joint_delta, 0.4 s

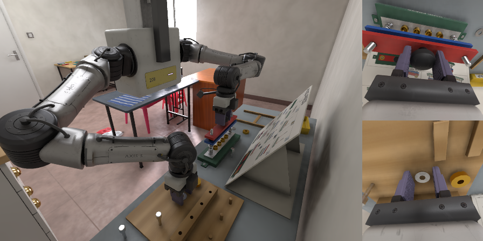R joints 64 61 -88 113 71 -77 51, 437 -307 21, 0 0 -100, -5 100 0, 38. L joints 79 19 -87 112 81 -93 93, 415 -2 146, 0 0 -100, -1 100 0, 44. Torso joints 311. Base. Camera 676 -587 472, -56 68 -47, 78 62 -4

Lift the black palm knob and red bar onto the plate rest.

R500500500499500500500500 L509500509502512492501488 B500500500
